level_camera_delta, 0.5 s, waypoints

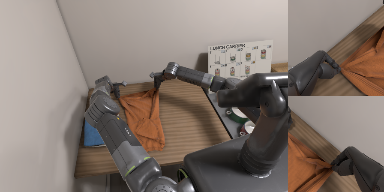R 53 700 808, -12 99 -1, -32 -4 95, 0, tips 14 40 125, 24 47 125, 2 48 125, -10 43 56, -22 42 51. L -200 733 765, 7 100 0, -1 0 -100, 0, tips 13 -44 124, 23 -46 124, 9 -54 128, -10 -43 56, -22 -42 51. Base. Camera 764, -3 69 72, 100 4 0

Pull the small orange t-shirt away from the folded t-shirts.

R452493505503495506500t502523491i496490496m503491495r500499500l500500500 L500500500t504480491i498507497m496515492r500500500l500500500 B500500500
